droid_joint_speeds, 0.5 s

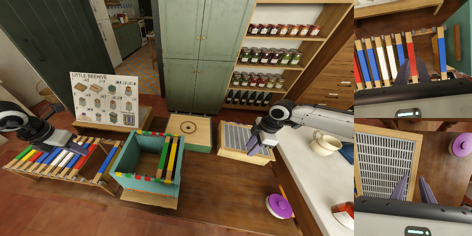R joints 82 62 -100 95 84 -73 -41, 463 -360 133, 1 0 -100, -97 26 -1, 38. L joints 115 84 -126 116 -97 69 24, 411 403 204, 20 -3 -98, -15 -99 0, 24. Torso joints 379. Base. Camera 152 0 652, 72 0 -69, 0 -100 0

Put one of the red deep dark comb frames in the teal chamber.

[0.00, 0.00, 0.00, 0.00, 0.00, 0.00, 0.00, 0.70, -0.07, -0.01, -0.03, -0.04, -0.04, -0.09, -0.01, 0.82, 0.000, 0.000, 0.000, 0.000]
